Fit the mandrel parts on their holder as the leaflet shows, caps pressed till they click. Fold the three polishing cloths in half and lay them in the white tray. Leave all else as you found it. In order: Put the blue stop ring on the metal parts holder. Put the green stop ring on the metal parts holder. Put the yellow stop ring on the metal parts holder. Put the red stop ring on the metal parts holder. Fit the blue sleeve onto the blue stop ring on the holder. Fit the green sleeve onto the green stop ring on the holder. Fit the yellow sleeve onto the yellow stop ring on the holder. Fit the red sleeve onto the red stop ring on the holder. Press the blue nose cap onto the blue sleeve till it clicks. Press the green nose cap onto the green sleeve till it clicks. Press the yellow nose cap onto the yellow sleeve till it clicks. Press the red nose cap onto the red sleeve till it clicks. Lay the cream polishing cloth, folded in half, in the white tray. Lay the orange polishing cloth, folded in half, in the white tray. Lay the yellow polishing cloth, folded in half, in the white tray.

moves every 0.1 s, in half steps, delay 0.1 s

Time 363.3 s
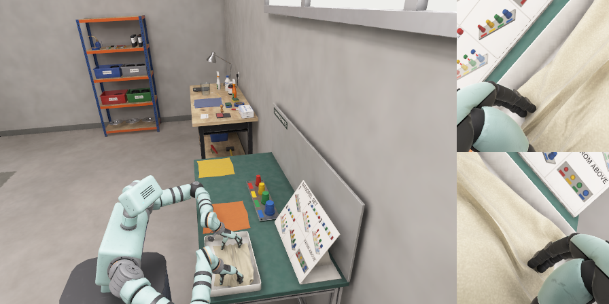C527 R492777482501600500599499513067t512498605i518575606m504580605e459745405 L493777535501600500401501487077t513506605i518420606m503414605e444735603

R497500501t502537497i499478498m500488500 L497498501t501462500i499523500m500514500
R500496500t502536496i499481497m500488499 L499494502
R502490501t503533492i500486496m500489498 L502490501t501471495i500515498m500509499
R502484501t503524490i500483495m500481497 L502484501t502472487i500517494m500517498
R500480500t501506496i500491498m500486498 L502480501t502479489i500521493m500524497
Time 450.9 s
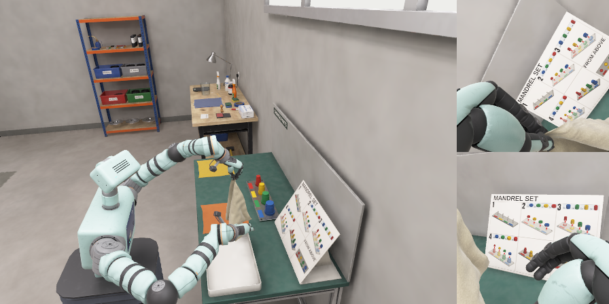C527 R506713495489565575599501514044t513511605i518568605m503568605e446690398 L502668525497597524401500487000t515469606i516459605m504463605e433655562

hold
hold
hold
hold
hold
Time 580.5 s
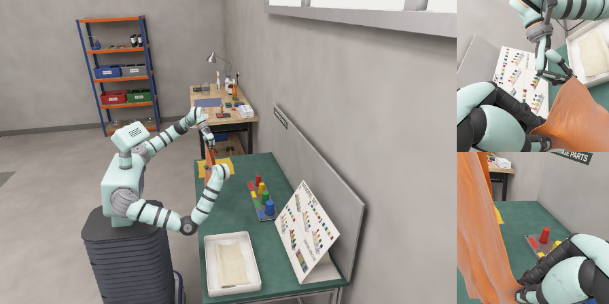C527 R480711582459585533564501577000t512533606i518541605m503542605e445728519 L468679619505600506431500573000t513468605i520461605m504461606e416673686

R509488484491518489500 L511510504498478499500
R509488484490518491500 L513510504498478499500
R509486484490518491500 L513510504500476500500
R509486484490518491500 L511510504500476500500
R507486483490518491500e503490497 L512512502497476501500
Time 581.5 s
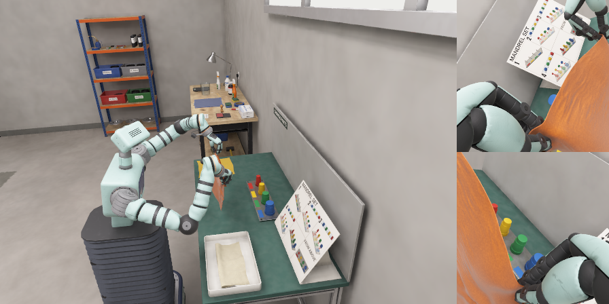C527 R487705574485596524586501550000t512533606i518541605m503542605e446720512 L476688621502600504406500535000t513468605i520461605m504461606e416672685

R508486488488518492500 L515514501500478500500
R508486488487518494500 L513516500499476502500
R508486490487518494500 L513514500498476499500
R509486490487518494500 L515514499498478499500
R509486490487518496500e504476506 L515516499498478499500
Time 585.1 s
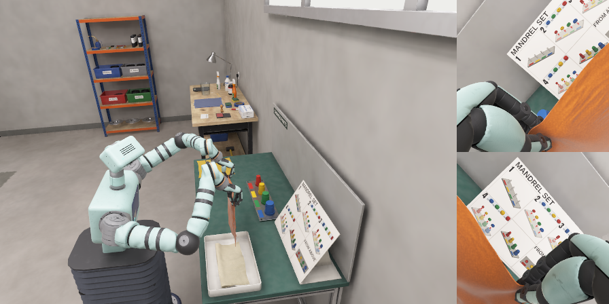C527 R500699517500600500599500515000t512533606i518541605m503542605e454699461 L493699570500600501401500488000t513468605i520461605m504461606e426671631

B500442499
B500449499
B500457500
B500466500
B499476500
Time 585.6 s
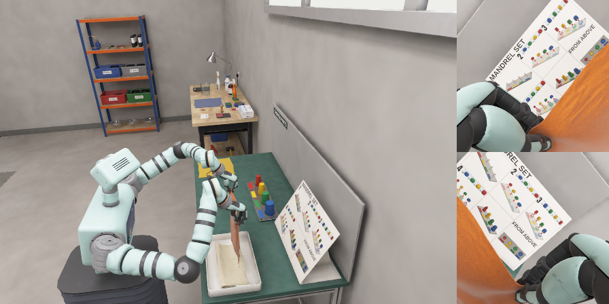C527 R504699488500600501599500514000t512533606i518541605m503542605e458699432 L497699541500600501401500488000t513468605i520461605m504461606e430671601

B499488500
hold
hold
R498498506
hold
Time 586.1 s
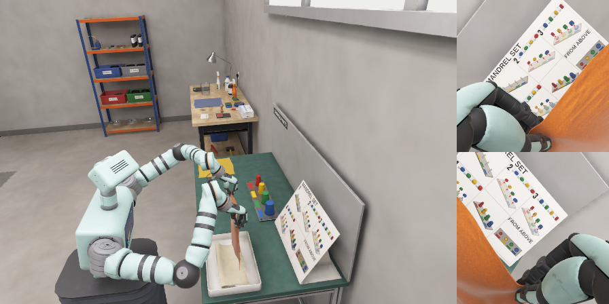C527 R504699485500600500599500514000t512533606i518541605m503542605e458699425 L497699538500600500401500488000t513468605i520461605m504461606e431671595

hold
hold
hold
hold
hold
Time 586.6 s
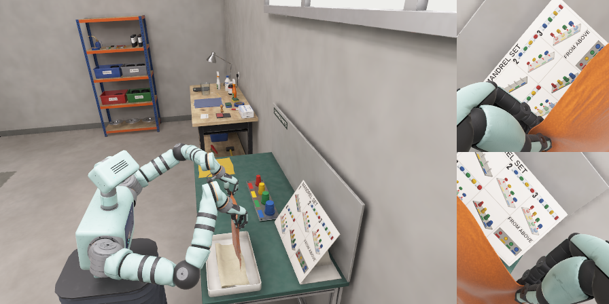C527 R504699484500600500599500514000t512533606i518541605m503542605e458699425 L497699537500600501401500488000t513468605i520461605m504461606e431670595

hold
hold
hold
hold
hold
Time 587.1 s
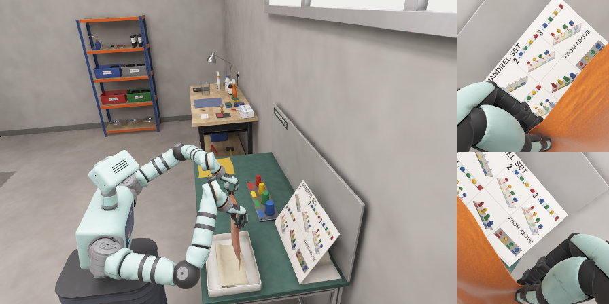C527 R504699484500600500599500514000t512533606i518541605m503542605e458699425 L497699538500600501401500488000t513468605i520461605m504461606e431670595

hold
hold
hold
hold
hold
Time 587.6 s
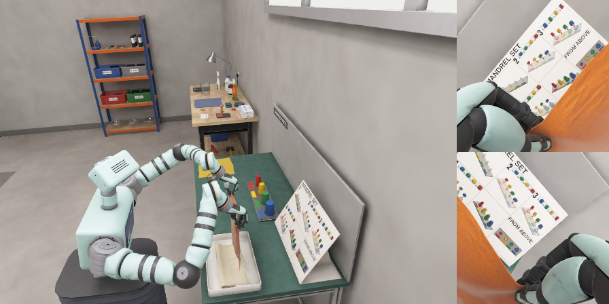C527 R504699484500600500599500514000t512533606i518541605m503542605e458699425 L497699538500600501401500488000t513468605i520461605m504461606e431670595

hold
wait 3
R500500500 L500500500
R502502501 L502502501
R506504500 L506504500
R508508501 L510506501
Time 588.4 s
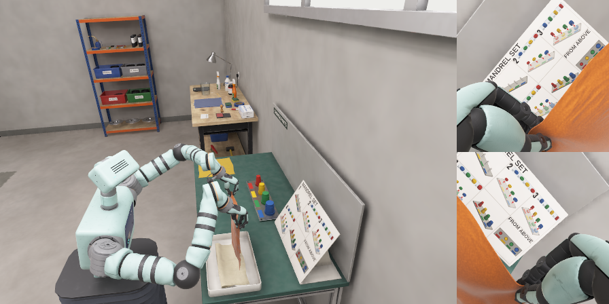C527 R505700484500600500599500514000t512533606i518541605m503542605e458700426 L497700538500600501401500488000t513468605i520461605m504461606e431671595

R510510501 L512510502
R512512502 L512512502
R514512502 L514512502
R514510502 L514512502
R512510502 L514512502
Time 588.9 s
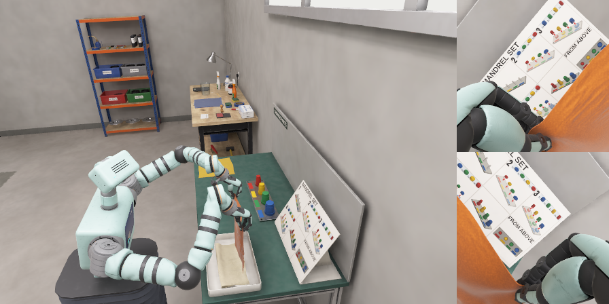C527 R509703484499600500599501514000t512533606i518541605m503542605e459703427 L501703538500600501401500488000t513468605i520461605m504461606e433674594

R513512500 L514510502
R514512502 L513512500
R514512502 L513512500
R512512502501502498500 L514512502
R513510500 L514512502
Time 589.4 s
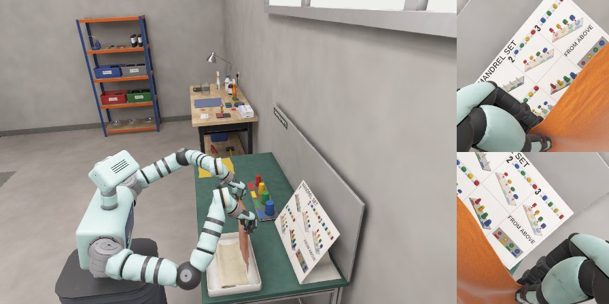C527 R513707485499600500599501514000t512533606i518541605m503542605e459706430 L506707538500600501401500488000t513468605i520461605m504461606e435677592

R513512500 L512512502498498499500
R512512502e501514517 L514510502
R511510504 L512510502
R510506501 L510508501
R506504500 L506504500
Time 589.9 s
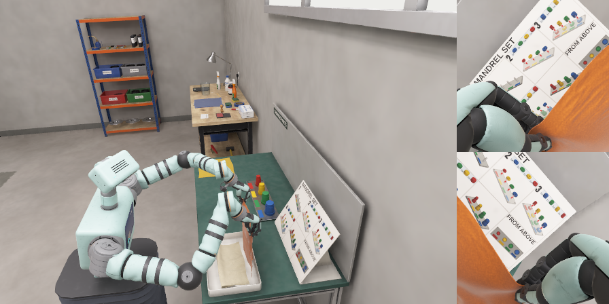C527 R518711485500600500599500514000t512533606i518541605m503542605e459709432 L510711539500600500401500487000t513468605i520461605m504461606e436680590

R502502501 L502502501
L500500500
R498498499
hold
hold
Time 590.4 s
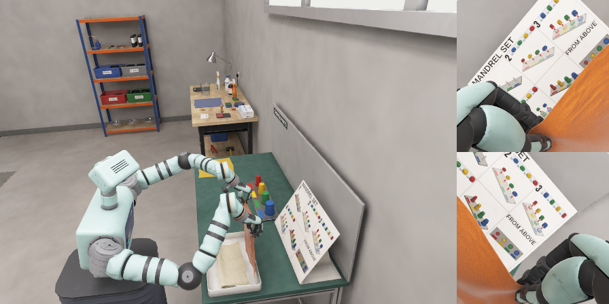C527 R519712485500600500599500514000t512533606i518541605m503542605e459710433 L512713539500600500401500487000t513468605i520461605m504461606e437681590

hold
hold
R496496501
hold
hold
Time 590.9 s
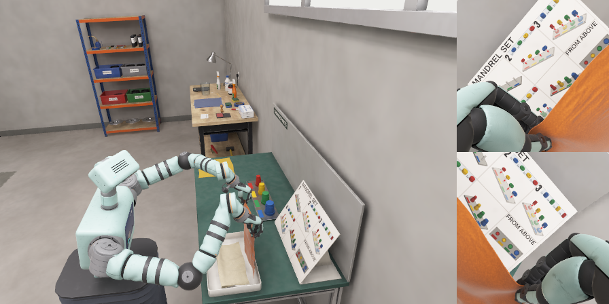C527 R519713485500600500599500513000t512533606i518541605m503542605e459710433 L512713539500600500401500487000t513468605i520461605m504461606e437681590

hold
R492500498 L494500500
R488502498 L488504498
R484506497 L482506498
R478510497 L478510497
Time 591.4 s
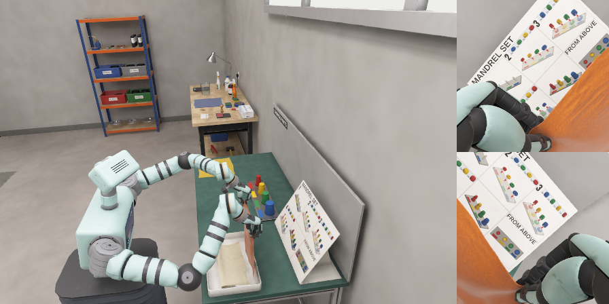C527 R518713485500600500599500514000t512533606i518541605m503542605e459711432 L511713539500600500401500487000t513468605i520461605m504461606e437681590

R474514496 L476512496
R472516495497502501500 L474514496
R472514495 L472516495
R472514495 L472516497
R472518495 L473518498
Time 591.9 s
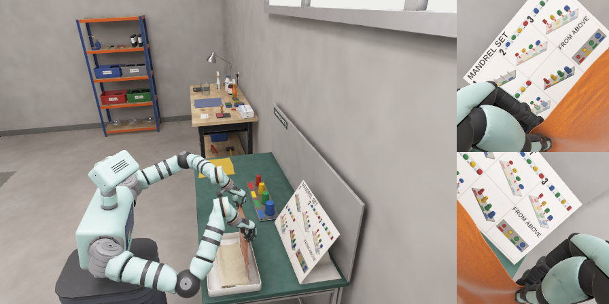C527 R512718484500600499599500513000t512533606i518541605m503542605e457715428 L505718538501600500401501487000t513468605i520461605m504461606e435682594

R474518496 L474518496
R476518496 L474518496
R475518498 L474518496
R473520498 L476520496
R474518496 L475520498
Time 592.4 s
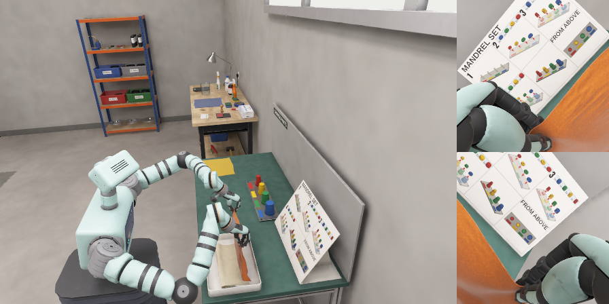C527 R505724483500600499599500513000t512533606i518541605m503542605e455719423 L498723537501600500401501487000t513468605i520461605m504461606e433683597

R476518496 L473520498501500503500
R476518496e492524493 L474518496
R474520496 L476518496500500500500
R474520496 L476520496
R475520498 L476520496
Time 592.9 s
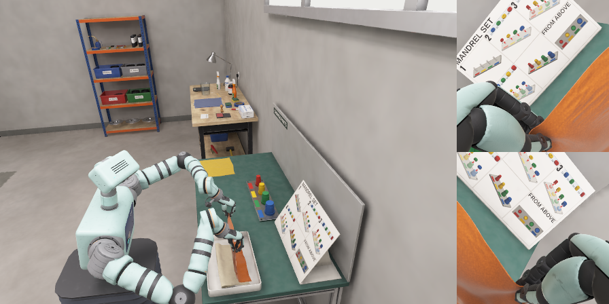C527 R499730482500600499599500513000t512533606i518541605m503542605e453724420 L492730536500600500401500487000t513468605i520461605m504461606e433685600

R475518498 L476520496
R476518496 L474518496
R476518496 L474518496
R474520496 L476520496
R474520496 L475520498
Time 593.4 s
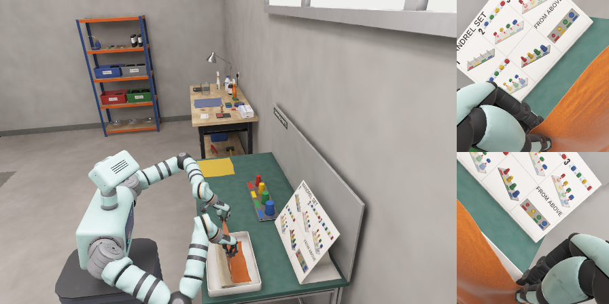C527 R493736482500600499599500513000t512533606i518541605m503542605e450728416 L486736536500600500401500487000t513468605i520461605m504461606e432688601

R476520496 L475520498
R476518496 L476518496
R478516497 L478516497
R482514498e488518498 L480514498
R485510499e489518501 L486510498
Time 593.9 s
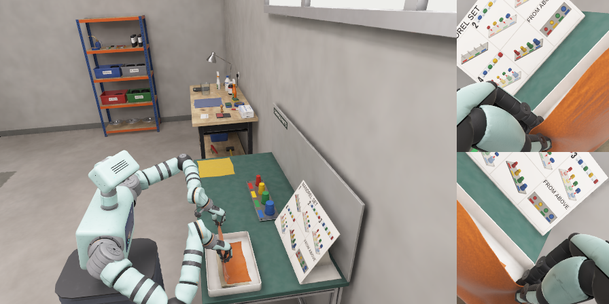C527 R487742481500600499599500513000t512533606i518541605m503542605e447731413 L480742535500600500401500487000t513468605i520461605m504461606e431690602

R488506498 L490506499
hold
L496498499
hold
hold
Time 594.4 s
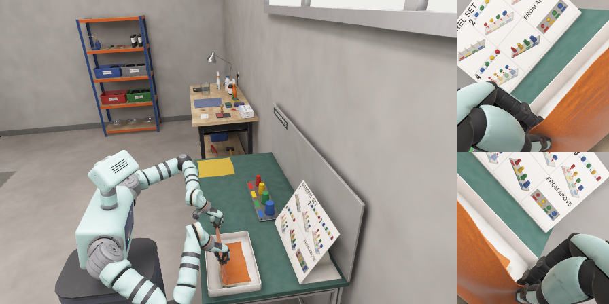C527 R485744480500600499599500513000t512533606i518541605m503542605e445733413 L478744535500600500401500487000t513468605i520461605m504461606e431691602

hold
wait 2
R494500500 L496500501
R492504499 L492504499
R490510499 L488508498
R487514500 L484512499
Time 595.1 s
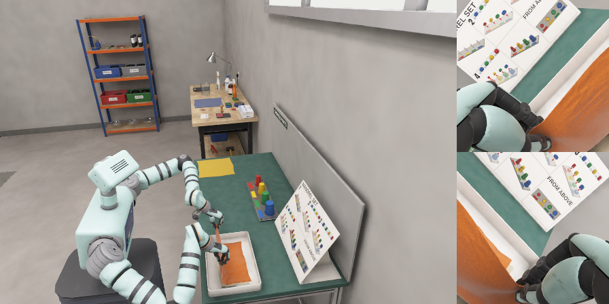C527 R484745480500600499599500513000t512533606i518541605m503542605e445734413 L477745534500600500401500487000t513468605i520461605m504461606e431691602

R487516500 L482516498
R491520501502498501500 L484518497
R503518503 L498520499499500502500
R514518502499500502500 L511518504499500504500
R520516504499500504500 L517516506499500504500
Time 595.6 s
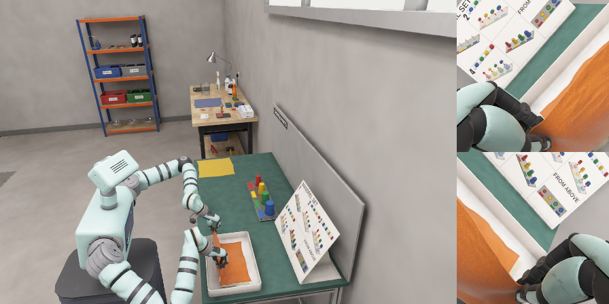C527 R483750481499600500599501514000t512533606i518541605m503542605e442738412 L474750534499600500401499487000t513468605i520461605m504461606e431694603

R520514504 L518516504499500504500
R520514504499500502500 L520516504499500504500
R518516504 L520514504
R518514504499500502500 L518514504501500503500
R517514506501500504500 L518516504501500504500
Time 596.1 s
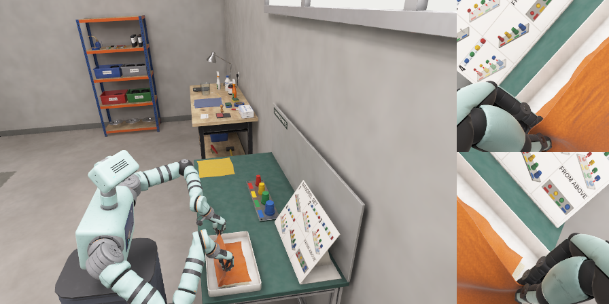C527 R489756482496600499599504514000t512533606i518541605m503542605e442740415 L480755535496600499401495487000t513467605i520461605m504461606e432698602

R519514506 L520516504499500504500
R520514504499500502500 L519514506499500502500
R520514504499500502500 L517514506499500504500
R518514504499500502500 L518516504499500504500
R518514504499500502500 L520514502499500504500
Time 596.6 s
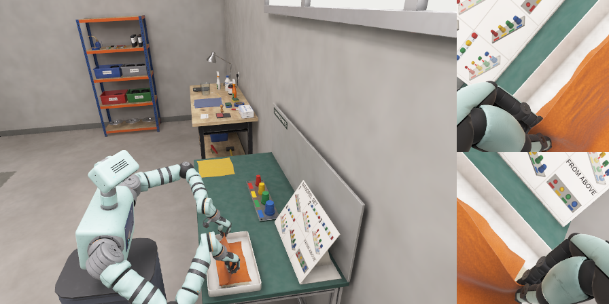C527 R495761483493600499599507514000t512533606i518541605m503542605e443741417 L486760536491600499401491487000t513467605i520461605m504461606e433701600

R520514504 L520514504499500504500
R520514504501500503500 L520514504499500504500
R520512504 L519514506499500504500
R521512507499500502500 L519514506499500504500
R521512507499500502500 L520512504501500504500
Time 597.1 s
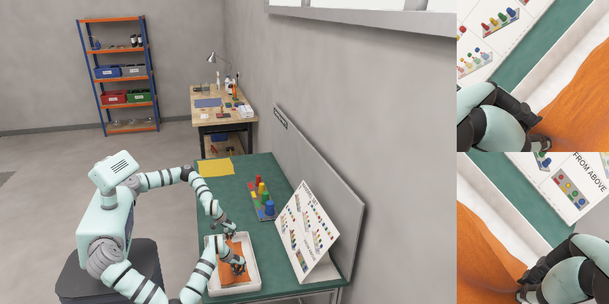C527 R500765484490600499599510514000t512533606i518541605m503542605e444741420 L491765538487599498402486487000t513467605i520460605m504461606e434705598

R520512504499500502500 L520512504501500504500
R520512504499500502500 L522512505499500504500
R520512504499500502500 L522514505499500504500
R520512504499500502500 L520514504499500504500
R518510504499502502500 L517510506499500504500
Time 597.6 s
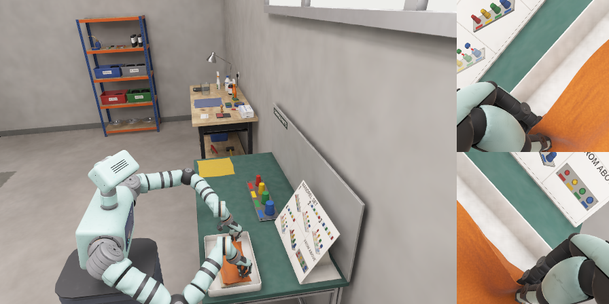C527 R507770485487599498598513514000t512533606i518541605m503542605e445740425 L498770539482598498403481487000t513467605i520460605m504461606e436708594

R513508504499502502500 L513508504
R510506503 L510506503499500502500
R508502502 L506504500
hold
R498498499500500500500
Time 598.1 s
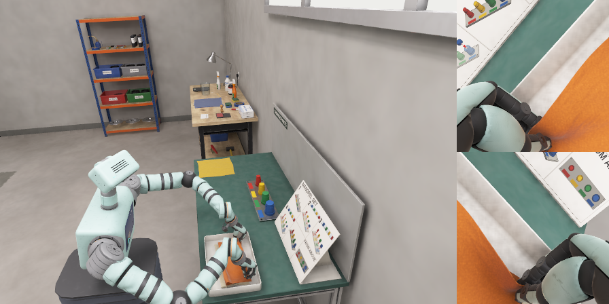C527 R511773486486599498598515513000t512533606i518541605m503542605e447739428 L502773540478598497403478487000t513467605i520460605m504461606e437710591

L497496501
R498496499
hold
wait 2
R498502499501500503500 L500500500501498504500
R498504499501498504500 L500504500499498508500
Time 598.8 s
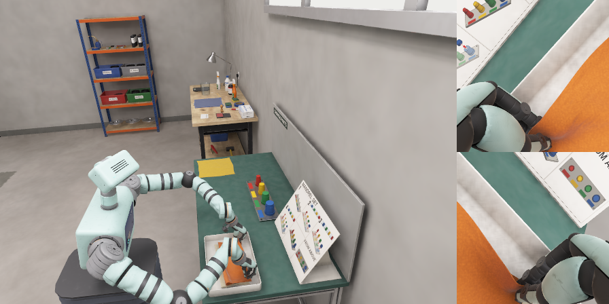C527 R511773486485599498598515513000t512533606i518541605m503542605e447739428 L502773540478598497403478487000t513467605i520460605m504461606e437710591

R498502499 L500502500
hold
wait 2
Rt502512496i499493497m501498499 Lt500490497i497506498m500503498
Rt501504498i500501500m500504500 Lt500497498i498499500m499495499
Rt501494499i500512501m500511500 Lt500506500i498490501m499489499
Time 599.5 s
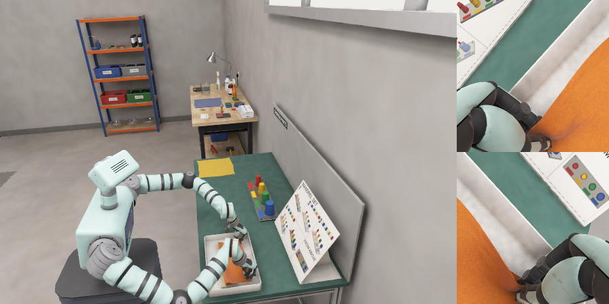C527 R511774486483599498598517514000t512533606i518541605m503542605e447739428 L502774540475597497404475487000t513467605i520460605m504461606e438710590

Rt501491499i500515501m500512500 Lt500509500i499486501m500487501
Rt502490499i499516500m500510500 Lt500510500i499485500m500487500
Rt500494500i499508499m500505500 Lt500506500i499491500m500493500
Ri499502499 Lt500502500i499497500
Ri500499500
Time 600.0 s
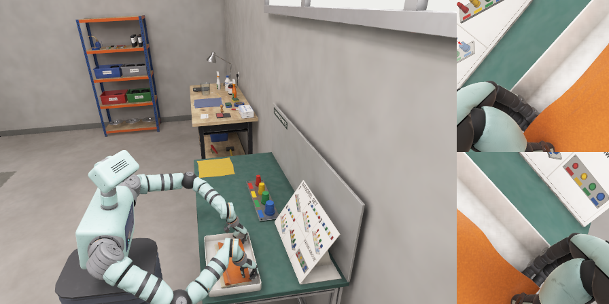C527 R511774486483599498598517514019t513524604i518556606m503554605e447739428 L502774540475597497404475487018t513476604i518445605m503446606e438710590

Li500501500
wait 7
Rm501501501
R500496500
hold
hold
R499494497m500502500 L499494502501500498500
R497488495501502498500 L499488504
R498482493499502496500m499502500 L498482508501502496500
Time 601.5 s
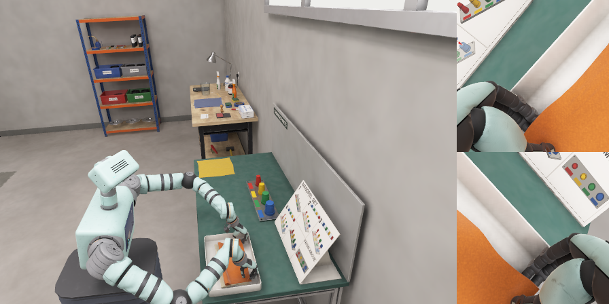C527 R511774486484599498598517514019t512523605i518555606m504554606e447739428 L502774540476597497404475487018t513476605i518445606m503445605e438710590

R497478491500500494500m499500500 L497478510500502494500
R496474492 L498474508501500492500
R496470494501500496500m500499500 L496470507502500492500
R496468494 L496468507502500494500
R496468494 L495468503499500496500
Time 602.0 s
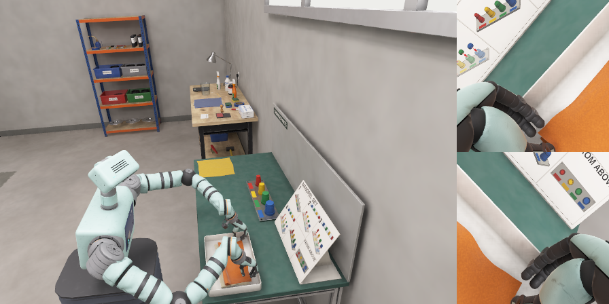C527 R511768484488599499598512513019t512524605i518555606m503556606e447738425 L502768542481598498403481487018t513476605i518445606m503445605e436707593

R496468494 L493468502499500496500
R495470496 L493468502501500496500
R493470496499500497500 L493470502501500496500
R495468496 L495470503501500496500
R495468496 L495468503501500496500
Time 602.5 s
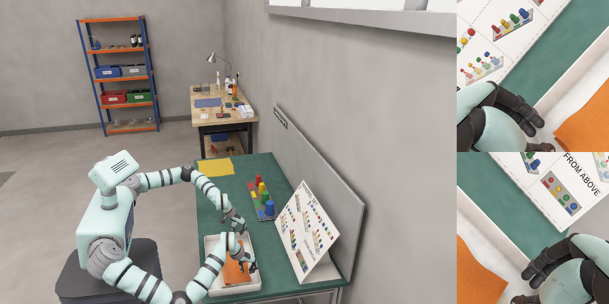C527 R510760483489599498599511513019t512524605i518555606m503555606e448736424 L501760543486599498402485487018t513476605i518445606m503445605e435703596

R495468496 L495468503501500496500
R495472496 L493472502499500496500
R495476496 L493476502
R494480498 L496482501501500498500
R497486497501500498500 L497486501
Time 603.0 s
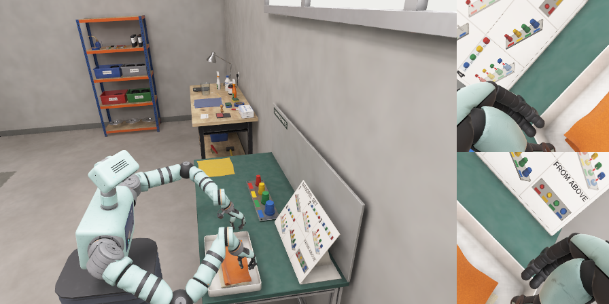C527 R510753482489599498599511513019t512524605i518555606m503555606e449733423 L501753543489599499401489487018t513476605i518445606m503445605e434699599

R499492497 L497490501501500498500
R498494499
hold
hold
hold
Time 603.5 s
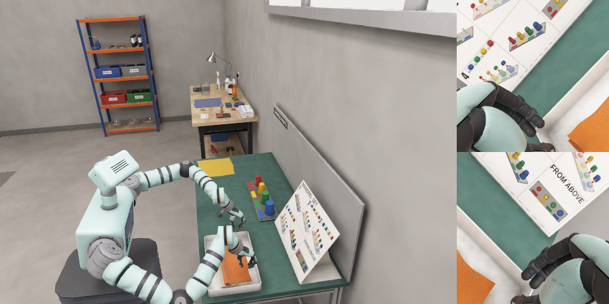C527 R510752482490599499599510513019t512524605i518555606m503555606e450732423 L501752544490600499401490487018t513476605i518445606m503445605e434699599

B500503500
B500508500
B500513500
B500518500
B500524500
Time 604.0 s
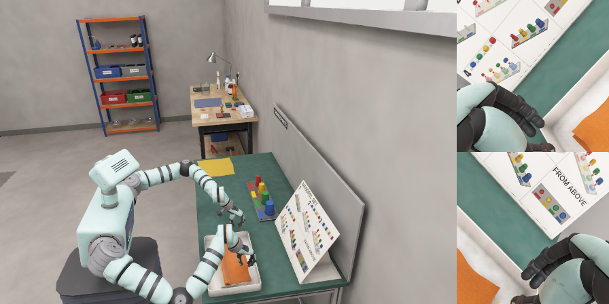C527 R509752485490599499599510513019t512524605i518555606m503555606e449732426 L500752547490600499401490487018t513476605i518445606m503445605e433699602

B500530500
B500535500
B500540500
B500544500
B500548500
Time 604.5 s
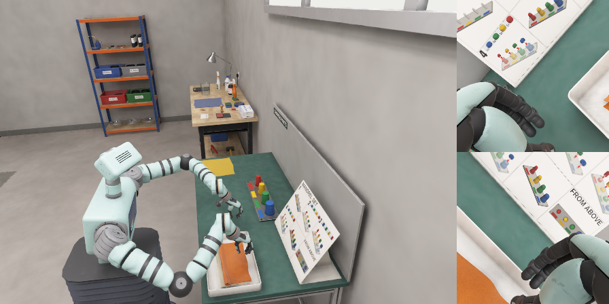C527 R507752504490599499599510513019t512524605i518555606m503555606e447732443 L498752566490600499401490487018t513476605i518445606m503445605e431699619

B500553500
B500556500
B500559500
B501563501
B501566501
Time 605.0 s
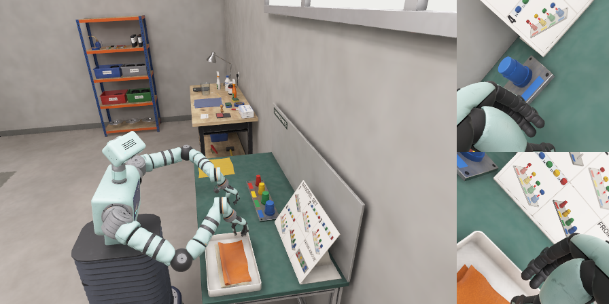C527 R503752534490599499599510513019t512524605i518555606m503555606e443732472 L494752596490600499401490487018t513476605i518445606m503445605e427699649

B500568500
B500570500
R496496501 B500572500
B500572500
B500573500
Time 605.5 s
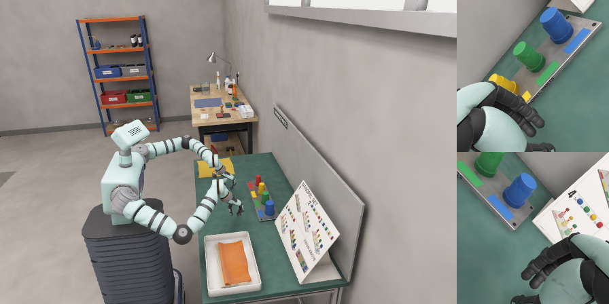C527 R498752573490599499599510513019t512524605i518555606m503555606e439732510 L489752635490600499401490487018t513476605i518445606m503445605e423699686

B500574500
B500573500
B500572501
B500572501
B500570500
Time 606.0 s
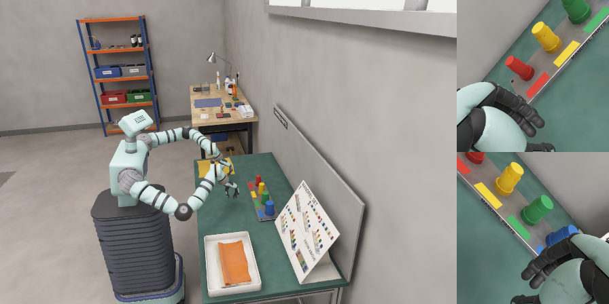C527 R493752613490599499599510513019t512524605i518555606m503555606e433732550 L484752675490600499401490487018t513476605i518445606m503445605e417699726

B501568500
B501566500
B500563500
B500560500
B500556500
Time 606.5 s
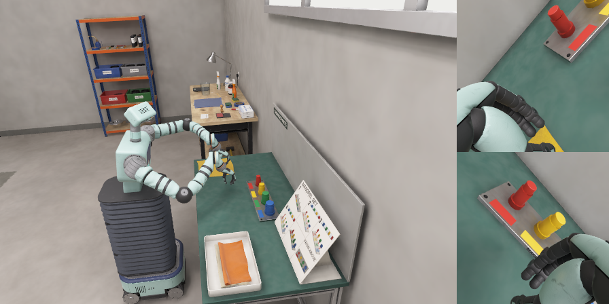C527 R488752650490599498599510513019t512524605i518555606m503555606e429732587 L479752711490600499401490487018t513476605i518445606m503445605e412699763

B500553500
B500549500
B500544500
B500540500
B500535500
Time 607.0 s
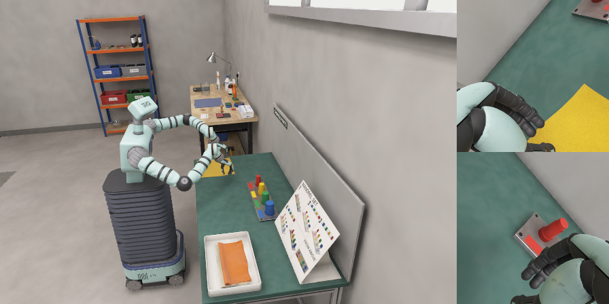C527 R485752677490599498599510513019t512524605i518555606m503555606e425732615 L475752739490600499401490487018t513476605i518445606m503445605e409699791

B500530500
B500525500
B500519500
B500514500
B500509500
